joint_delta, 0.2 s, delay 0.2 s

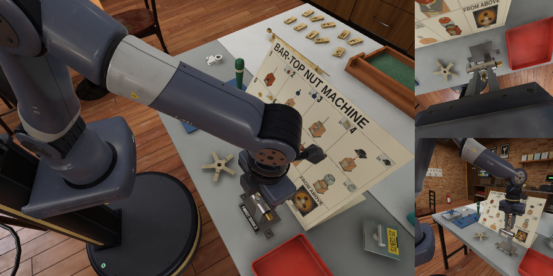R joints 28 40 76 -1 64 -44, 498 -238 152, -1 -1 -100, 28 -96 0, 18. Torso joints 475. Base. Camera 400 -405 646, 3 57 -82, 97 -20 -11

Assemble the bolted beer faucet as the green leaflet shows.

R500502503500495500482 B500500500
